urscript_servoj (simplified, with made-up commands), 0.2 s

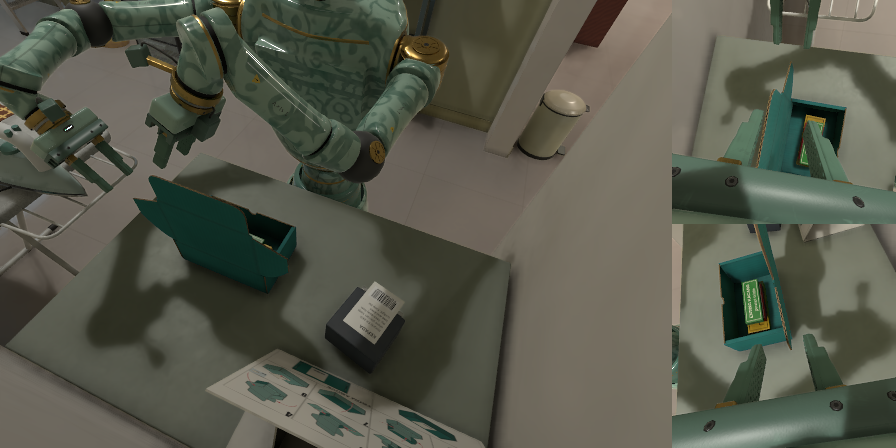R joints 104 51 -87 81 154 -89 -37, 577 -210 1015, 1 67 -74, 100 -1 0, 41. L joints 93 -1 -42 80 115 -134 23, 550 -66 1113, 21 -44 -87, -97 1 -23, 44. Torso joints 250. Base. Camera 879 341 1532, -58 -19 -79, -39 92 6
right: servoj([1.8233, 0.8913, -1.5164, 1.4060, 2.6860, -1.5469, -0.6473])
right: rq_move(160)
left: servoj([1.6179, -0.0241, -0.7348, 1.4044, 2.0054, -2.3309, 0.4060])
left: rq_move(154)
set_torso([0.250])
set_base([0.000, 0.000, 0.0000])

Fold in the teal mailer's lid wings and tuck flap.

right: servoj([1.7963, 0.8776, -1.5447, 1.4720, 2.6092, -1.4154, -0.6764])
right: rq_move(170)
left: servoj([1.6227, -0.0229, -0.7353, 1.4034, 2.0107, -2.3324, 0.4083])
left: rq_move(247)
set_torso([0.249])
set_base([0.000, 0.000, -0.0002])
